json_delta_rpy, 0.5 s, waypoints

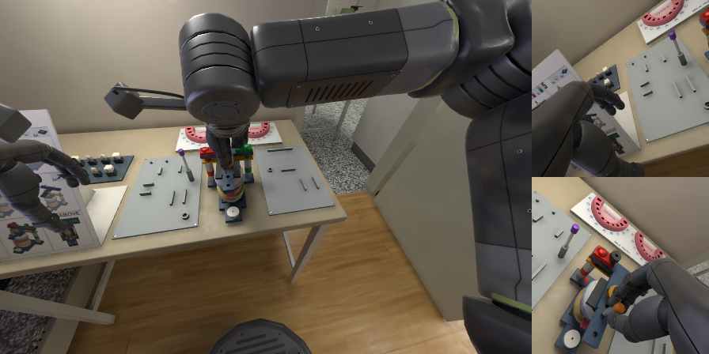R 465 3 997, -1 0 -100, 100 0 -1, 4, tips 16 37 124, 24 56 125, 7 55 125, -10 43 56, -22 42 51. L 394 248 1013, 1 0 -100, -99 -17 -1, 74, tips 15 -2 124, 24 -91 126, 7 -92 125, -10 -40 66, -21 -39 59. Base. Camera 170 -16 1250, 67 -16 -72, -20 -98 4

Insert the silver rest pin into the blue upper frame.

{"right": {"position": {"x": -1.9, "y": -0.9, "z": -7.9}, "rotation": {"roll": -2.2, "pitch": -1.8, "yaw": 0.0}, "grip": 0.00, "thumb": {"thumb_x": -0.8, "thumb_y": 10.6, "thumb_z": -3.8}, "index": {"index_x": -1.3, "index_y": -4.9, "index_z": -1.8}, "middle": {"middle_x": -0.4, "middle_y": -6.1, "middle_z": -3.1}, "ring": {"ring_x": -0.3, "ring_y": -0.6, "ring_z": 0.2}, "little": {"little_x": 0.9, "little_y": -1.3, "little_z": 1.1}}, "left": {"position": {"x": -0.4, "y": -0.1, "z": 0.2}, "thumb": {"thumb_x": 0.0, "thumb_y": 0.4, "thumb_z": 0.0}, "index": {"index_x": 0.0, "index_y": -0.2, "index_z": 0.0}, "middle": {"middle_x": 0.0, "middle_y": -0.2, "middle_z": 0.0}, "ring": {"ring_x": -0.1, "ring_y": 0.0, "ring_z": 0.1}, "little": {"little_x": 0.2, "little_y": 0.0, "little_z": 0.0}}, "base": {"forward": 0.1, "left": 0.0, "turn_left": 0.0}}
